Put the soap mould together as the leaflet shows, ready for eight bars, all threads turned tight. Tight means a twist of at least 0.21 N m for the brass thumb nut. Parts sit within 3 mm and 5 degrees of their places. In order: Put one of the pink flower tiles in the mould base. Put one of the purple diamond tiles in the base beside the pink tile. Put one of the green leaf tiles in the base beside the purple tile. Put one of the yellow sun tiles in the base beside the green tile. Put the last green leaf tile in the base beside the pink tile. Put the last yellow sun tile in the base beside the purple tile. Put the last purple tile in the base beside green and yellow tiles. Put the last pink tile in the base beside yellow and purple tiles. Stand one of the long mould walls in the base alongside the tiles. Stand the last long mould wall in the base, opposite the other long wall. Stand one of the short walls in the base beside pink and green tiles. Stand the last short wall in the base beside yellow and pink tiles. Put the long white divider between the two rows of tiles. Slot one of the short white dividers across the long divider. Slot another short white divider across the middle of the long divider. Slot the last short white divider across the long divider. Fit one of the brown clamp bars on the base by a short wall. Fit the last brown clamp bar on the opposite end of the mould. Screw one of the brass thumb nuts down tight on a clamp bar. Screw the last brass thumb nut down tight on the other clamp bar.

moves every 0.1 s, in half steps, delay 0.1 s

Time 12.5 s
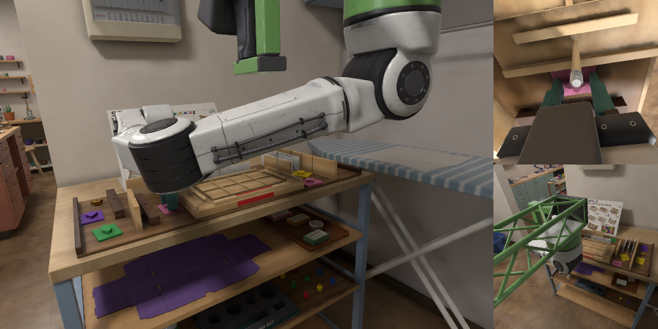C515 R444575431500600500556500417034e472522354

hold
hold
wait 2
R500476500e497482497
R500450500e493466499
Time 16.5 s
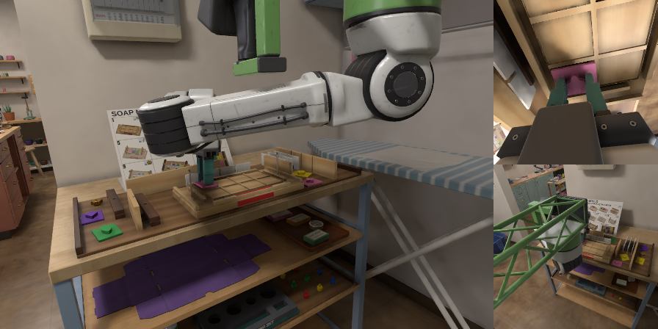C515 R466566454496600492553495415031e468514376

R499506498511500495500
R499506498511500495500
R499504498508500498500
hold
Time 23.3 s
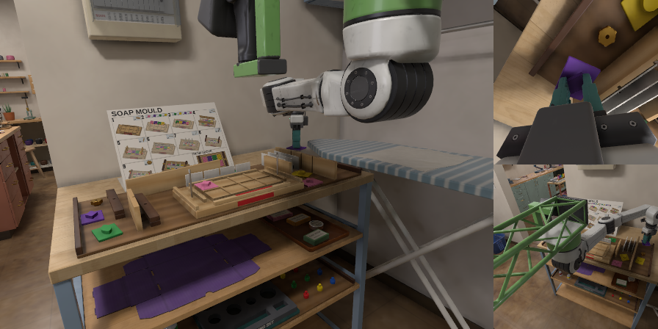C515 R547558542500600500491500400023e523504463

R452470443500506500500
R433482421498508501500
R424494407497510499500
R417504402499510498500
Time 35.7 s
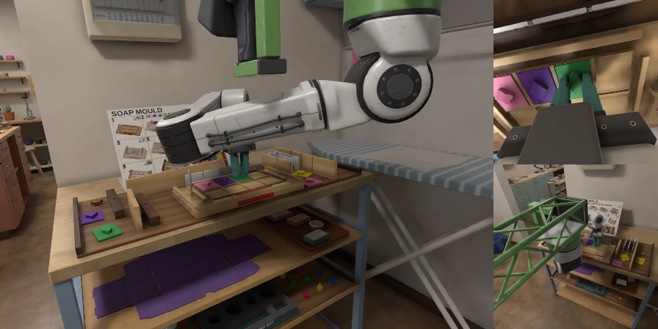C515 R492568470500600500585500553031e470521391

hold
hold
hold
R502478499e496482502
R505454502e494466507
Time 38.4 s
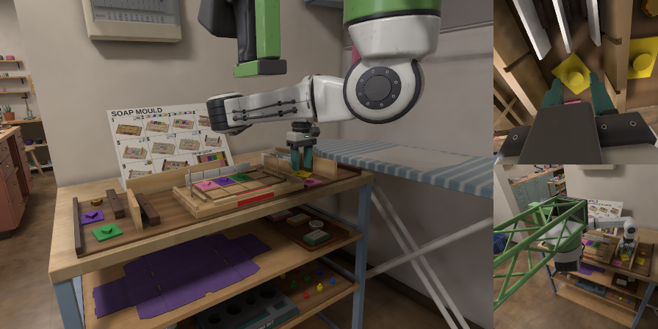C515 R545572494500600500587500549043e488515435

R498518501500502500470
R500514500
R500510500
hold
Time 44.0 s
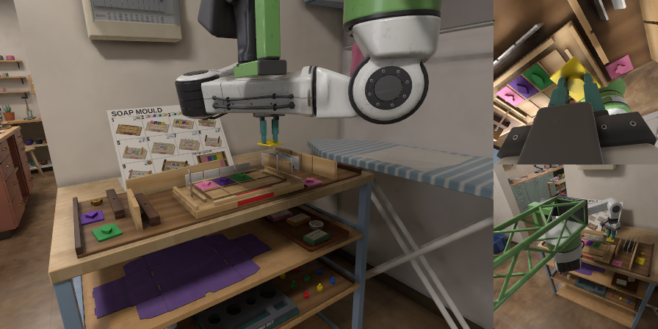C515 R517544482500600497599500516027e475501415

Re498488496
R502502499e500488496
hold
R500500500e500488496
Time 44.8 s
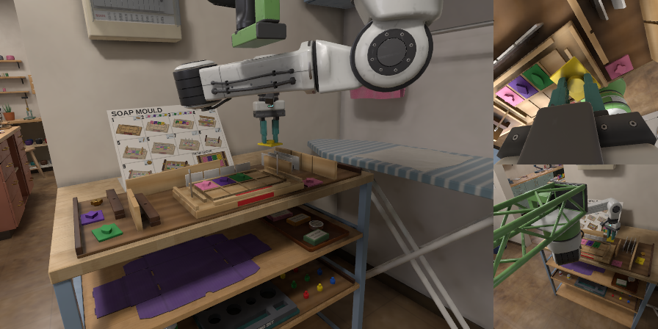C515 R517544482500600497599500516027e475495414

Re501484497
R500498500e501484497
Re501484497
Re503484497
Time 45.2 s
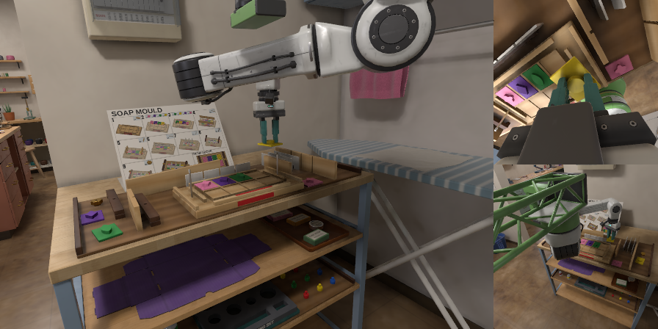C515 R517544482500600497599500516027e475492413

R499498498e503482497
Re503482497
hold
R501498502
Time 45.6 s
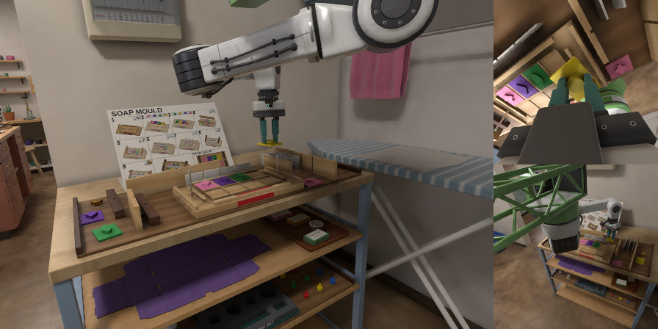C515 R517544482500600497599500516027e475489413

hold
hold
hold
hold
Re504514500
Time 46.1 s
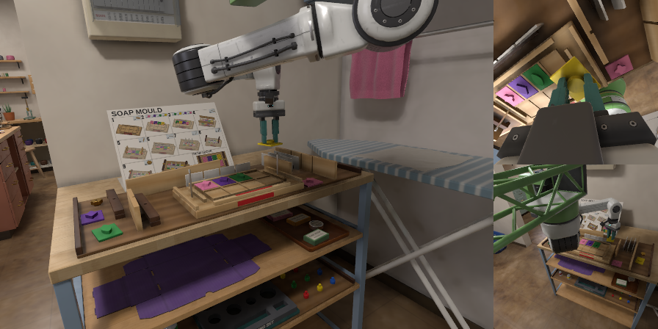C515 R517544482500600497599500516027e475489413

Re507536497
Re515556500
Re517562499
Re521560502
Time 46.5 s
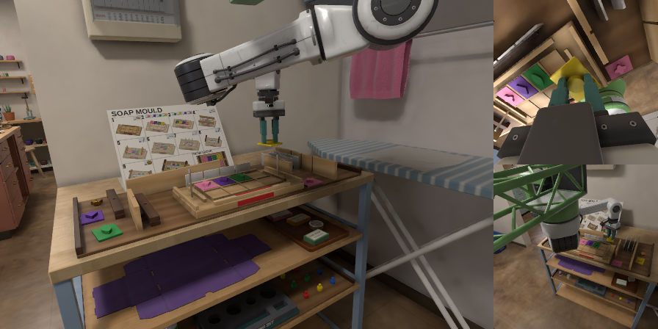C515 R517544482500600497599500516027e478499413

Re521554502
hold
hold
hold
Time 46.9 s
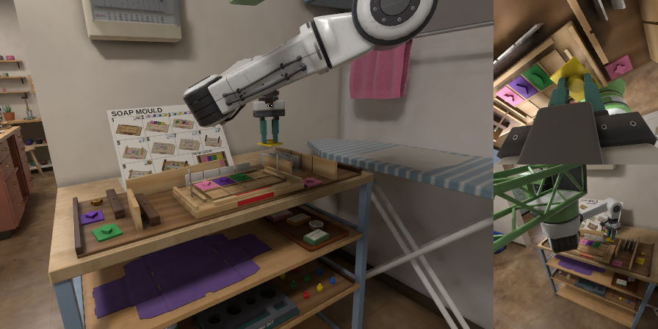C515 R517544482500600497599500516027e481505413

R483500492498506501500e491488491
R464504484496512502500e476464476
R445524477496516502500e467450462
R440548475496518502500e468450460
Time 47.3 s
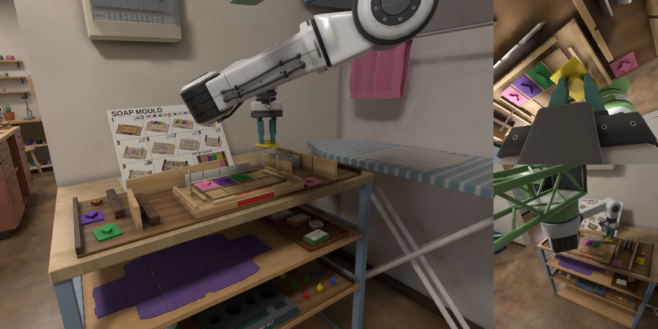C515 R512545480499600496599501511027e477499408

R456570481495512503500e485484472
R481578491495506503500e502518490
R497566499496502502500e510528502
R499546498496500502500e507518506
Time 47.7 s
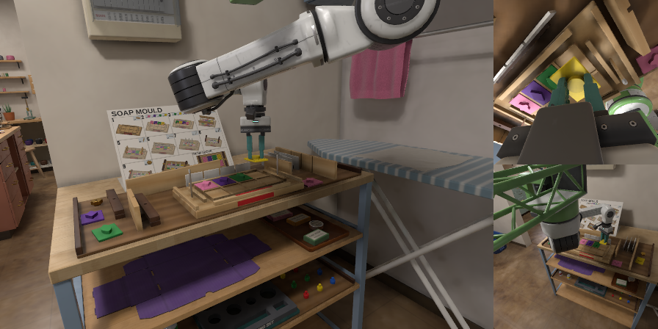C515 R505559477497600492600503503027e476500405

R500526500
R503514501
hold
R500500500
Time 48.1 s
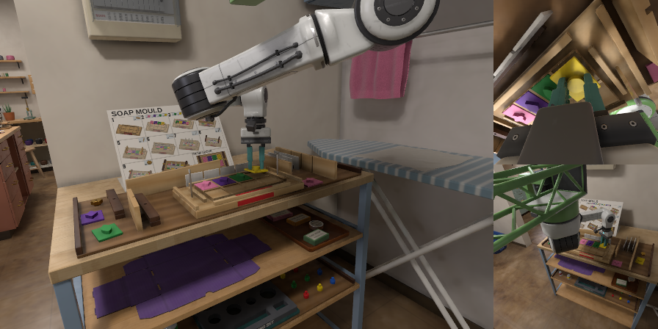C515 R505565477497600491600504503027e476502406

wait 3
R502502499
R502506499
R502508499
R500508500
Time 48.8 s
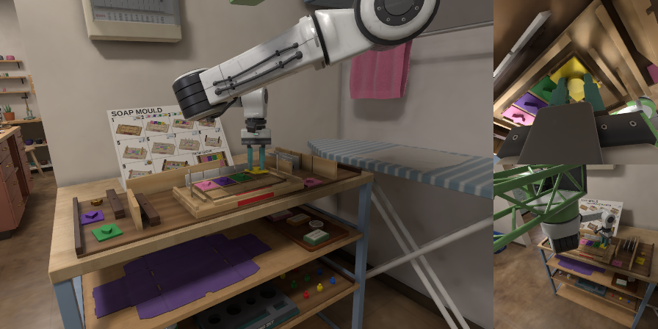C515 R505565477497600491600504503027e477502406

R501506502
R500504504
R500502504504500500500
R501504502512500497500
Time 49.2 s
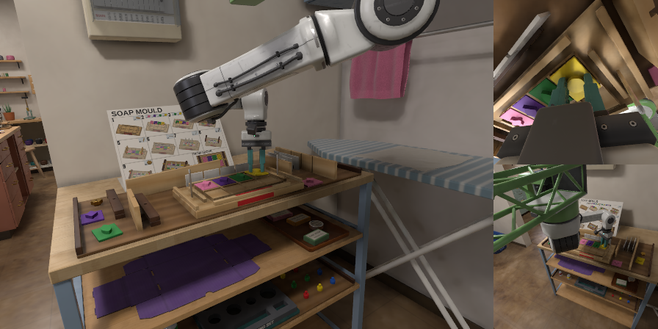C515 R505567478497600491600504503027e477503406

R499504498514500496500
R501506497511500495500
R501504497507500497500
hold
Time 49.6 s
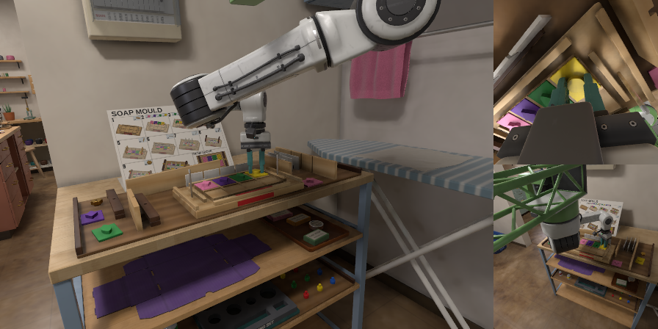C515 R505568478499600499600501503027e476506400

hold
hold
R500500500500500500512
hold
hold
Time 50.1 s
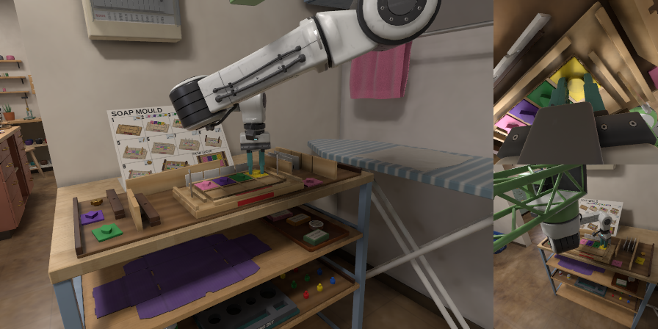C515 R505568478500600500600500503027e476506400

hold
hold
hold
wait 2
R500490500
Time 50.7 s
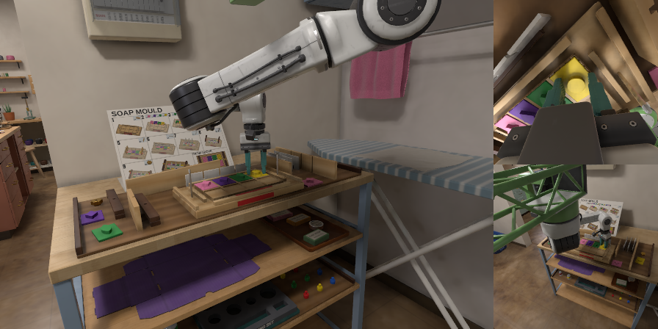C515 R505568478500600500600500503039e476506400

R500480500
R500472500
R496468495
R481464482500496500500
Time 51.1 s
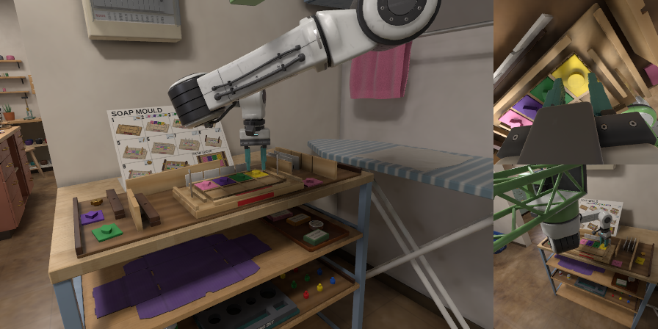C515 R504563477500600500600500503039e475503400

R463462467500492500500
R437462445500486500500e478474433
R419462429500482500500
R408464419500480500500
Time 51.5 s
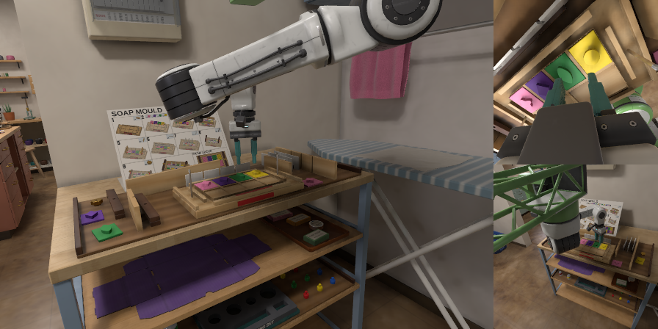C515 R493555467500600500599500512039e471499387

R405464418499480498500
R404468416498480501500e495478408
R406472416498478501500e499474412
R406478416500478500500e504476417
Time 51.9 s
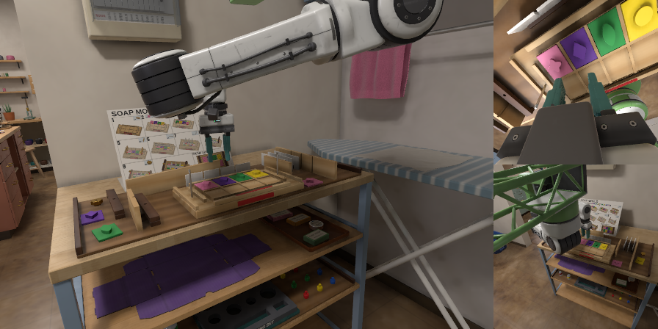C515 R473549449500600500596500527039e470495367

R404484416500478500500
R405492418500480500500
R405498418500480500500
R404506416498478501500e514494445
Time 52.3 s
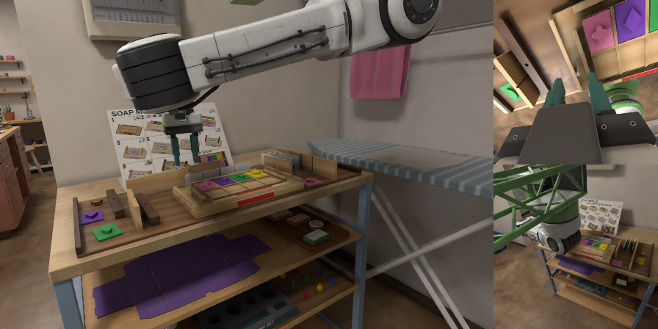C515 R453547432500600500591500541039e473493352

R404512416498478501500e512490455
R405520418500480500500
R405526418500480500500
R407538417501480502500
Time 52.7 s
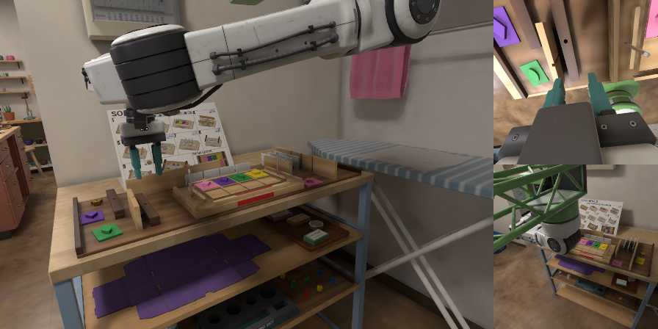C515 R433551414501600500584499555039e475493344

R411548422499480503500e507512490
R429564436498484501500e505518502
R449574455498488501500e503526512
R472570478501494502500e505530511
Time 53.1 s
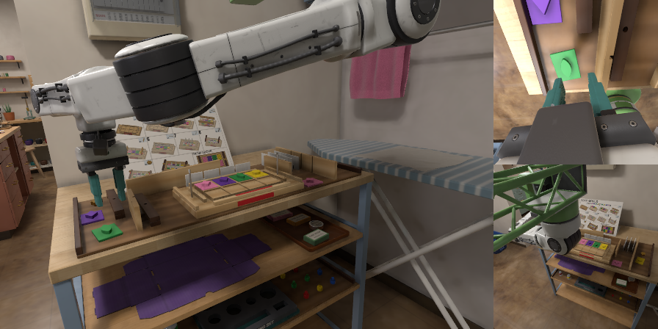C515 R418563401501600500576500565039e477497344

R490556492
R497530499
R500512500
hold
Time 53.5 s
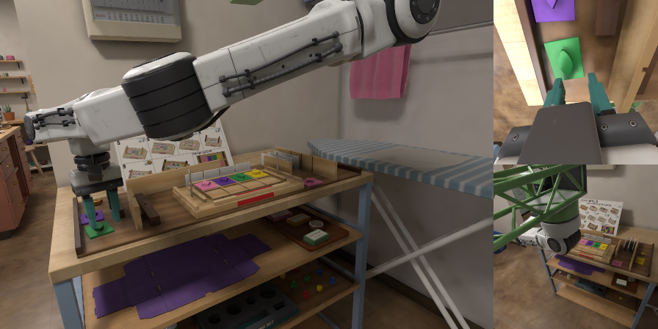C515 R416571399500600500576500565039e477501345

hold
hold
R486498509
R473502517500502500500
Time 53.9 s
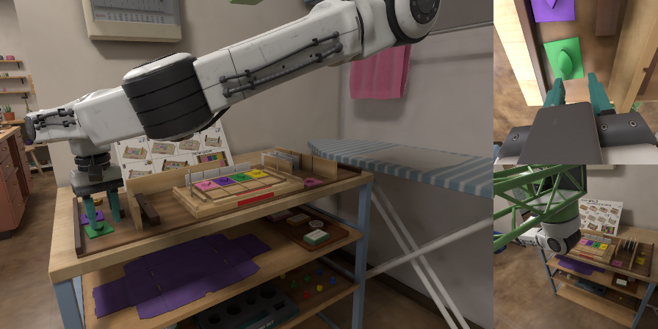C515 R415571400500600500576500565039e477501346

R468512521
R471524518500502500461
R482520513
R492512506
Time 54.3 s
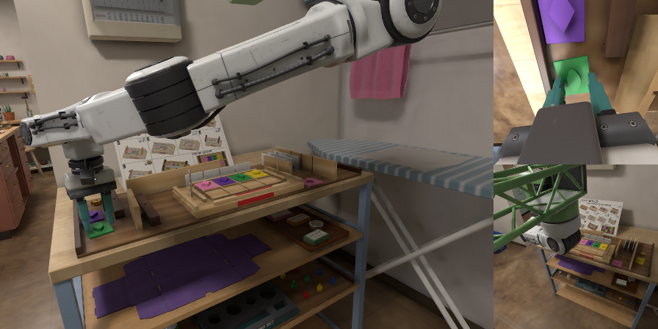C515 R409575404500600500577500564038e474501355

hold
hold
hold
hold
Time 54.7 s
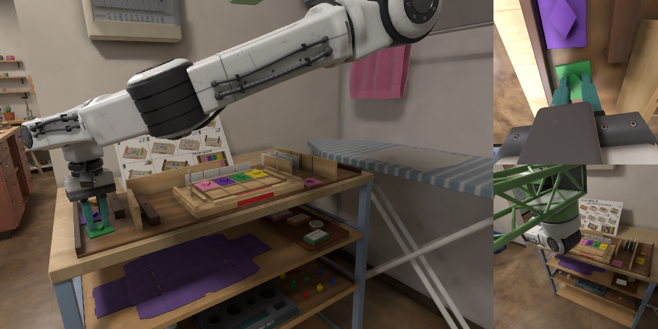C515 R409575404500600500577500564021e474501355

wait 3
Re505516502
Re509528505
Re511532506
Re510532508
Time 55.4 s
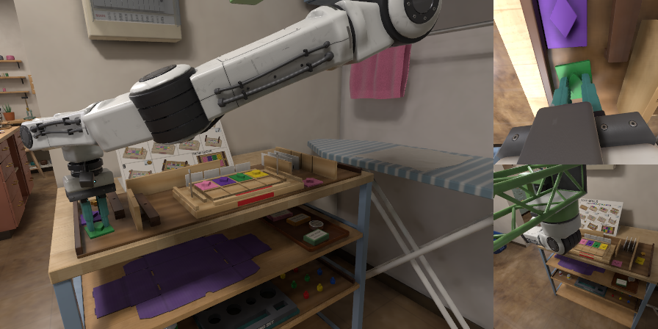C515 R409575404500600500577500564021e476506356

Re510530508
hold
hold
hold
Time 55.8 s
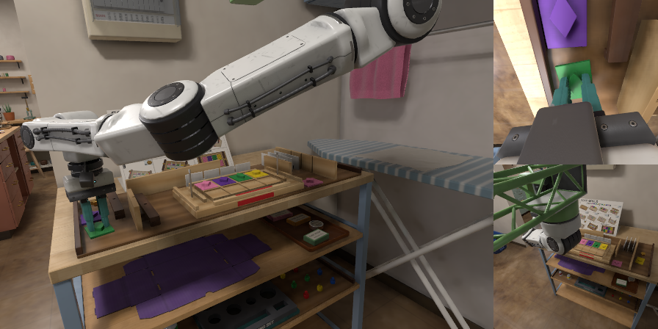C515 R409575404500600500577500564021e477510357

R502476499498502501500
R504452498
R513430505500502500500
R531424514
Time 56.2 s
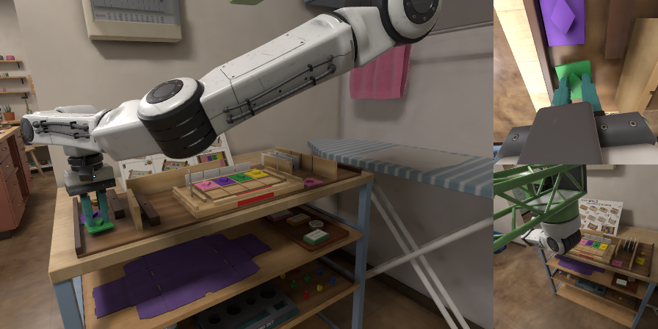C515 R410569404499600499577501563021e477507354

R558422531500504500500
R585426542499506498500
R603434552499506498500e505494478
R612442556499506498500e495468476
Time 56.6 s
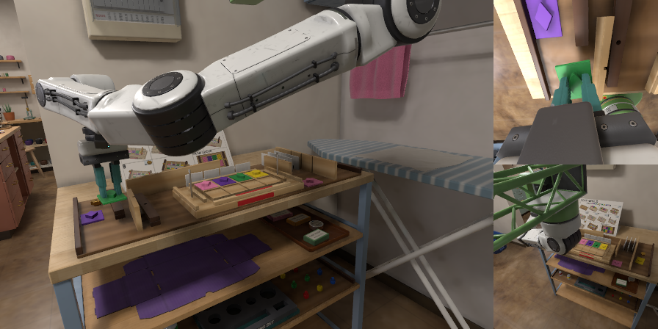C515 R423553411499600500579501561021e478506349

R617450558501506497500e487444477
R617460558501506497500e482438490
R616468557499506498500e482450508
R617478558496506500500e479458527
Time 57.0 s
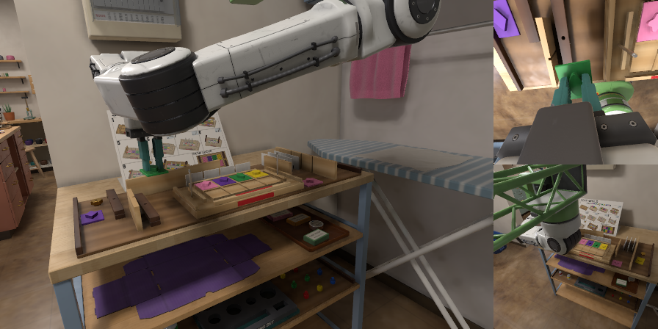C515 R447543423499600499582502557021e475495346

R615494559494506501500e478464539
R609510555496506500500e483488550
R592534546496504500500e490514551
R566554533496504500500
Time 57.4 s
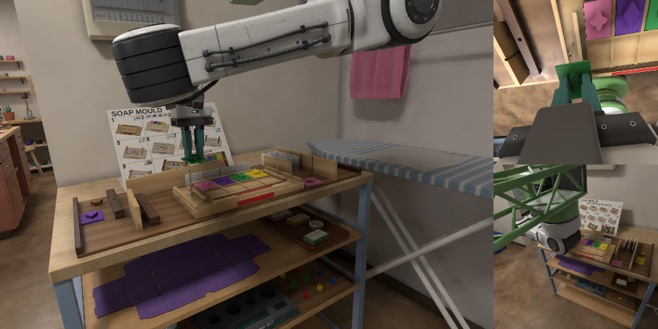C515 R470543434498600496584504554021e471492355

R538576520494502501500
R515584509494500501500
R503572503496500502500
R500550500
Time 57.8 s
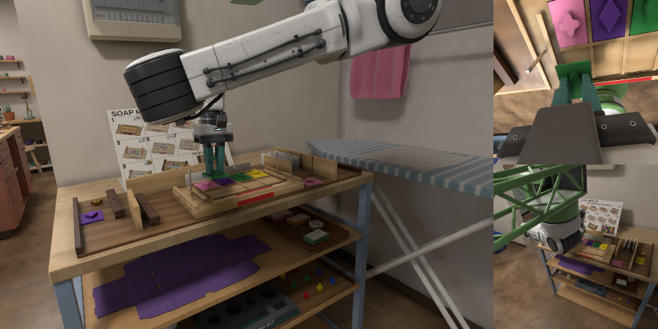C515 R476559438497600491585507553021e473501360

R499528498498500501500
R500516500
hold
hold
